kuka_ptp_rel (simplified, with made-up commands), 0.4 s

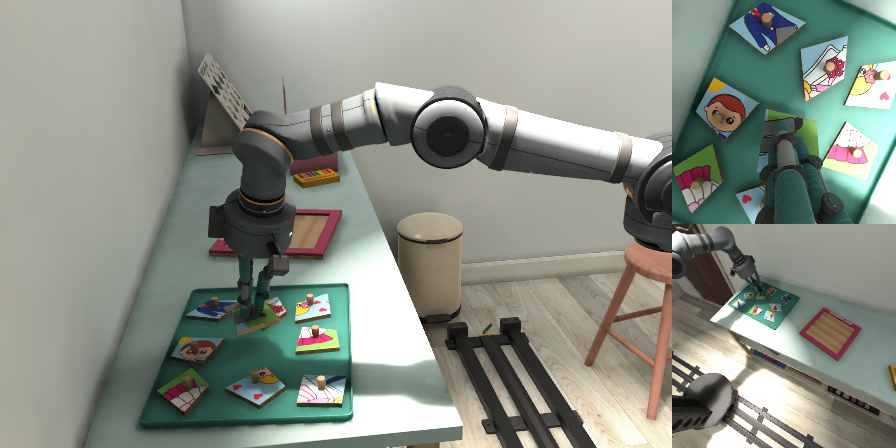R joints 16 -2 68 36 -35 74 0, 762 -244 85, 17 -27 -95, -49 -85 16, 13. Torso joints 716. Base. Camera 697 730 614, -7 -92 -38, -99 10 -5

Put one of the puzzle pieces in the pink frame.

PTP_REL {A1 0.13, A2 0.01, A3 -0.10, A4 0.04, A5 0.12, A6 0.03, A7 -0.19}
GRIP(0.0)
SET_base({forward 0.0, left -3.4, turn_left 0.00})
